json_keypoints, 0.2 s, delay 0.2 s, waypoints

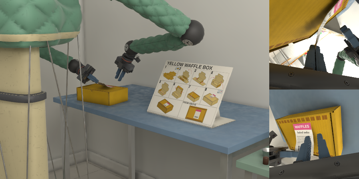R 620 -21 143, 4 50 -87, -7 -86 -50, 16. L 548 91 127, -18 -92 -34, 53 -39 76, 0. Base. Camera -1231 -1297 509, 83 52 -19, 53 -85 -1
{"right": {"points": [615.4, -80.0, 247.5, 621.5, -5.0, 152.3, 618.8, -36.2, 134.4]}, "left": {"points": [570.5, 202.0, 167.9, 553.6, 87.5, 134.6, 543.1, 95.2, 119.4]}, "base": [0.0, 0.0, 0.000]}

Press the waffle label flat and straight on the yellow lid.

{"right": {"points": [614.8, -78.7, 247.2, 621.7, -4.5, 151.4, 619.0, -35.9, 133.7]}, "left": {"points": [570.4, 202.3, 168.0, 553.8, 87.7, 134.7, 543.2, 95.5, 119.4]}, "base": [0.0, 0.0, 0.001]}
